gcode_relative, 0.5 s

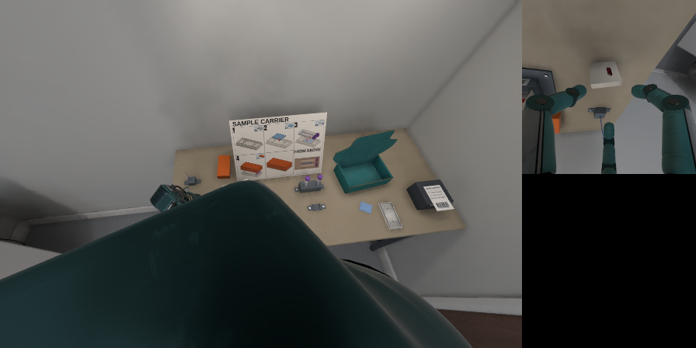R -62 473 872, -12 40 -91, -79 51 33, 77, tips 0 -47 153, 41 23 152, -40 23 153. Base. Head 64 60. Camera 59 60 1690, 22 45 -87, 90 -44 0

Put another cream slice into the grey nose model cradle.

G91 G1 X-0.5 Y-0.7 Z-28.6 A0.0 B0.0 C0.0 S50.4
M100 (thumb) 0.0 12.5 -0.4
M100 (index) -9.6 -5.7 -0.5
M100 (middle) 11.0 -6.4 -0.4
